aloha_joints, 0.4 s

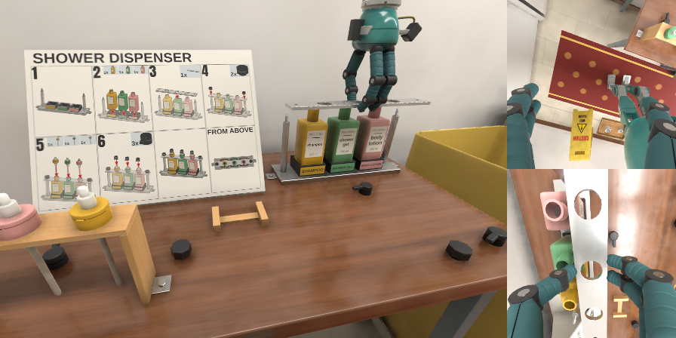R joints 82 79 -72 78 -82 86 33, 510 -439 178, 1 1 -100, -96 27 -1, 35, tips 0 -26 145, 12 26 147, -12 26 147. L joints 65 93 -21 111 -69 115 -47, 344 380 352, 0 0 -100, 0 -100 0, 126, tips 0 75 145, 12 -74 147, -12 -74 147. Torso joints 480. Base. Head -27 27. Camera 190 -42 264, 79 -40 -45, -45 -89 0
[1.130, 1.624, -0.370, 1.939, -1.198, 2.015, -0.822, 1.00, 0.000, 0.075, 0.145, 0.012, -0.074, 0.147, -0.012, -0.074, 0.147, 1.431, 1.376, -1.259, 1.358, -1.428, 1.501, 0.573, 0.28, 0.000, -0.026, 0.145, 0.012, 0.026, 0.147, -0.012, 0.026, 0.147, 0.480, 0.000, 0.000, 0.000, -0.471, 0.472]

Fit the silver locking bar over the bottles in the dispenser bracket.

[1.130, 1.623, -0.371, 1.938, -1.199, 2.015, -0.822, 1.00, 0.000, 0.075, 0.145, 0.012, -0.074, 0.147, -0.012, -0.074, 0.147, 1.436, 1.353, -1.260, 1.318, -1.435, 1.505, 0.555, 0.16, 0.000, -0.015, 0.142, 0.012, 0.016, 0.144, -0.012, 0.016, 0.144, 0.480, 0.000, 0.000, 0.000, -0.471, 0.472]
